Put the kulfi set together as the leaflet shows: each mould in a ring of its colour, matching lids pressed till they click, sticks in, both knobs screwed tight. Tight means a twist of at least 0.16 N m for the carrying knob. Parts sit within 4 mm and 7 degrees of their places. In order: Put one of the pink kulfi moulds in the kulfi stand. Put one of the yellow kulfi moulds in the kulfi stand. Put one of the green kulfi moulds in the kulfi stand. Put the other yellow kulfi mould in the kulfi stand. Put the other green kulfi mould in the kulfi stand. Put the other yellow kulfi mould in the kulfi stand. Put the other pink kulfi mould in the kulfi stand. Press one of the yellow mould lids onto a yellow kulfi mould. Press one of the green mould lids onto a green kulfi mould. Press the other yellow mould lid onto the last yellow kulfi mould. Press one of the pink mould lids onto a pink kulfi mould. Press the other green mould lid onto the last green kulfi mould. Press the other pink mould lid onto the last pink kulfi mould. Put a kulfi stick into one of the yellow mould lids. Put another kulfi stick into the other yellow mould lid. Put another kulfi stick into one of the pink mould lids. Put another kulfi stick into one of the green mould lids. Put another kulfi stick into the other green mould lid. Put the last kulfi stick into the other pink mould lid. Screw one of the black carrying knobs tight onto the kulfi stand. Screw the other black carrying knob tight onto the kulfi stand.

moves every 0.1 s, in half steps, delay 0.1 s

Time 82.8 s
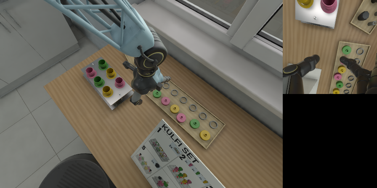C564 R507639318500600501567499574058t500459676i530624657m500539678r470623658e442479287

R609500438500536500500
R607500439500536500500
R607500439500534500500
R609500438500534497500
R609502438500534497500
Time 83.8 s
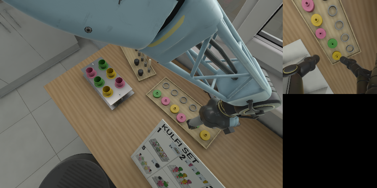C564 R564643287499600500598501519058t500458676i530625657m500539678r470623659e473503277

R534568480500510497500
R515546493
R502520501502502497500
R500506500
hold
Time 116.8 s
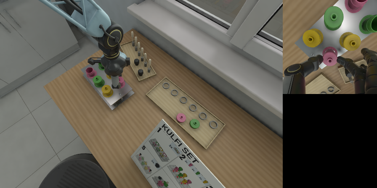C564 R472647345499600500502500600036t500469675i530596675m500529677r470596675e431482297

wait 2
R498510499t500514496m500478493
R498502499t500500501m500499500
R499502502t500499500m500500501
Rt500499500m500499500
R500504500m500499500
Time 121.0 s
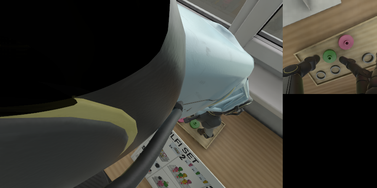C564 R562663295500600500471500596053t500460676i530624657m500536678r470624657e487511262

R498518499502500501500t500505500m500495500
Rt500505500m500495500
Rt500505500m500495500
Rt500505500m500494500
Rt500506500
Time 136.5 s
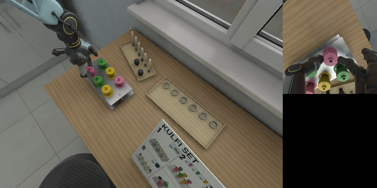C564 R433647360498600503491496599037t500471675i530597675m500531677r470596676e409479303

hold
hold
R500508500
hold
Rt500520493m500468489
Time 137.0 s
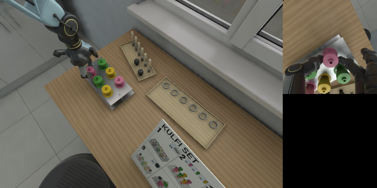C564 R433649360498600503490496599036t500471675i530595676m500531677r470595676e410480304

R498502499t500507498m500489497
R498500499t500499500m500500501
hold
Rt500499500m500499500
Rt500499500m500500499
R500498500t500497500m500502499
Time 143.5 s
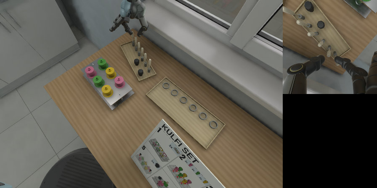C564 R491636413500600500405500532026t500474676i530622659m500523678r470625657e444513321

R504548501t500505500m500495500
R503540500t500505500m500495500
R500520500t500505500m500495500
Rt500505500m500495500
Rt500505500m500495500
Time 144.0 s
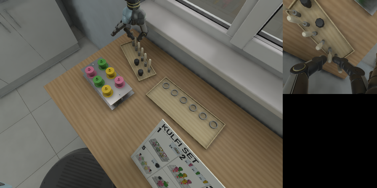C564 R491645413500600500405500532013t500480676i530624657m500517678r470625657e446519323

Rt500501500m500499500
Rt500503498i500498502m500493497r500498502
R500498500t500507497i500493506m500488495r500493506
R500484500t500509496m500485493
R500464500i500492506m500486494r500493506
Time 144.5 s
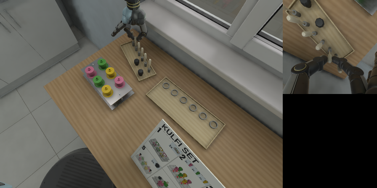C564 R491645413500600500405500532008t500483676i530621660m500514678r470621660e446519323

R499434496t500509496i500492506m500486494r500492506
R495410491i500492506r500492506
R484394474i500492505r500492506
R471396453t500509497i500492505r500492505
R459414431i500492505
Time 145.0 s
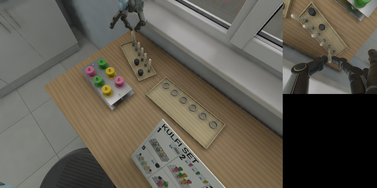C564 R489624410500600501405500532007t500483675i530609669m500514678r470611668e443505318

R449438416i500492505r500497502
R442464406i500492505r500496502e480402433
R437482397e480412433
R436496390i500496502r500498501e474420439
R433500390r500497501e470426443
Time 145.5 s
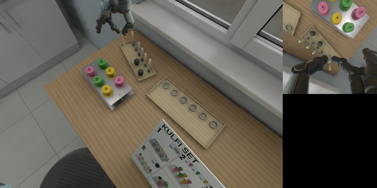C564 R475612386501600501405500532007t500483676i530599675m500514678r470602673e437477302

R435500396
R441500401
R453508423i500499500r500496502
R467518446r500495502
R482526473
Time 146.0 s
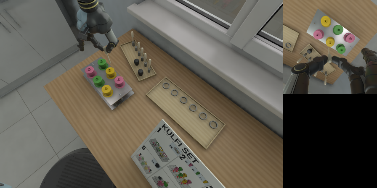C564 R460613362500600501405500532007t500483676i530596676m500514678r470599675e429461288

R495532489i500498500r500497501
R499524499
R500512500
hold
hold
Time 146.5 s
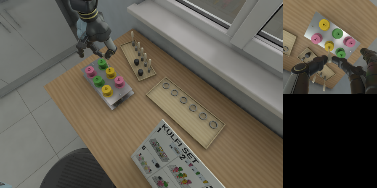C564 R459619359500600500405500532007t500483676i530594676m500514678r470595676e430462289

R501500499501500504500
R504504499504500507500
R506510497
R503518497503500503500
R499524499
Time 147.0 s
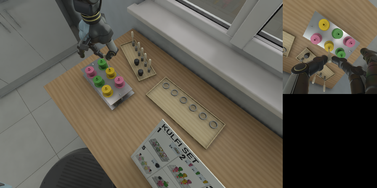C564 R459620359497600502405496532007t500483676i530594676m500514678r470595676e433463288

R500530500
R500542500
R500552500
R500554500
R500548500
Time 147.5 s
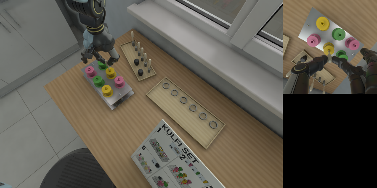C564 R459631359496600502405495532007t500483676i530594676m500514678r470595676e436468292

R500538500
R501526499
R501514499
hold
hold
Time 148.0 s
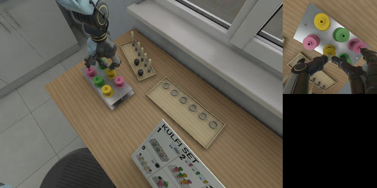C564 R459639359496600503405495532007t500483676i530594676m500514678r470595676e439473296

hold
Rt500505498m500493497
R500502500t500499500m500499500
Rm500501500
Rt500499500
Rt500499500m500501500
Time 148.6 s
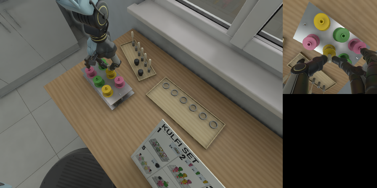C564 R459639359496600503405495532011t500481676i530594676m500515678r470595676e439473297

R500498500t500499500i500502499m500501500r500502499
R500484500t500495500i500506498m500506500r500505497
R500468500t500492500i500518491m500509500r500516492
R504454501t500493500i500518490m500507500r500517491
R511452509t500496500i500516490r500520487
R529466525499500499500i500514489r500514490
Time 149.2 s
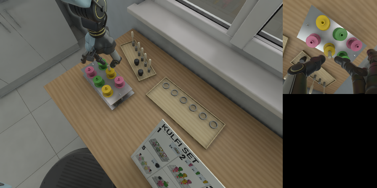C564 R460632359496600503405496532025t500474676i530611668m500523678r470610668e438470294

R547486540i500511491r500511491
R570498558499500499500i500508494r500507494
R586500569499500499500i500504497e528552534
R593500574497500497500i500502499
R593502577r500505496
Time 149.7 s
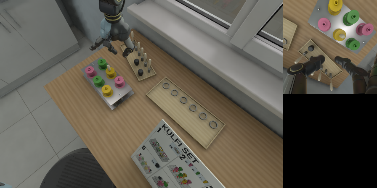C564 R477628373497600501405497532026t500474676i530625657m500524678r470621660e442476297

R591502574499500496500i500501499
R588506568
R568520556r500501499
R552538542501500496500
R528542523
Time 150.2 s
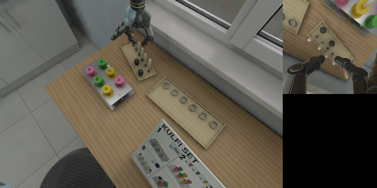C564 R498631390499600499405499532026t500474676i530625657m500524678r470625656e451495306

R511534512
R503518503
hold
hold
hold
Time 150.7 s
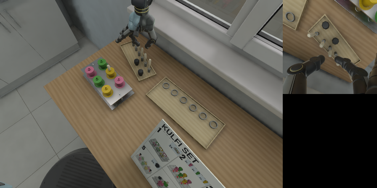C564 R501637392500600500405500531026t500474676i530625657m500524678r470625657e453502310

R499516499t500504500m500496500
R497532497t500505500m500495500
R499540499t500505500m500495500
R500534500t500505500m500495500
R500520500t500505500m500495500
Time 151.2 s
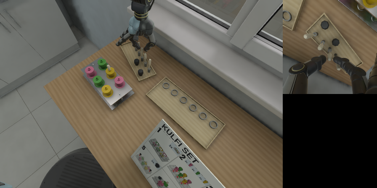C564 R500644392500600500405500531018t500478676i530625657m500519678r470625657e454505311

R500506500t500505500m500495500
Rt500505500m500495500
Rt500501500m500499500
Rt500503498i500498501m500494497r500498502
R499498499t500506497i500495505m500488495r500494505
R499484499t500509496i500493506m500485493r500493506
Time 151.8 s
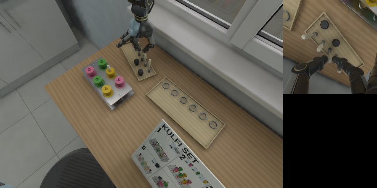C564 R500645392500600500405500531010t500482676i530624657m500515679r470625657e454506311

R500464500i500492506m500486494r500493506
R499434499i500492506r500492506
R495414491t500509497i500492506r500492506
R483398477i500492505r500492506
R468398458499500501500i500492505r500492505
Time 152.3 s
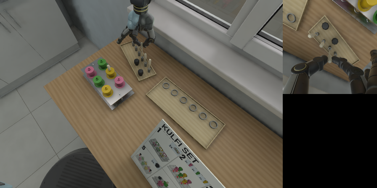C564 R500633392501600500405500531007t500483675i530613666m500514678r470614666e452498308

R453412437i500492505r500493505
R439432420i500492505r500496502
R431458408i500492505r500496502
R427480401i500494503r500501499
R427496398e457432450
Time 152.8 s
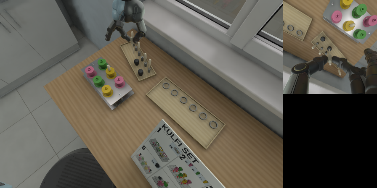C564 R487613374501600501405500531007t500483675i530601674m500514678r470603673e443473293

R427500398
R425500400i500497501
R425500400
R431500405
R437502414
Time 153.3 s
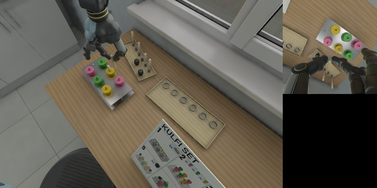C564 R468612348501600501405500531007t500483675i530596676m500514678r470603673e431456279

R453510434
R470520457
R485528479
R495530491
R499522499
